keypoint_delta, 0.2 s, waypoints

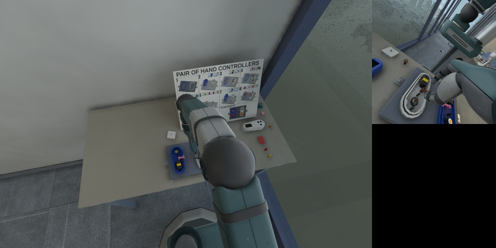R 54 698 255, 11 99 -5, 13 -7 -99, 15, tips 15 26 124, 15 68 125, 6 44 74. Base. Head 77 60. Camera 764, 0 87 50, 100 0 0

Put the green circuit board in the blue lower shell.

R495491495512496508507500516t500501500i500501500m500499500 B500500500
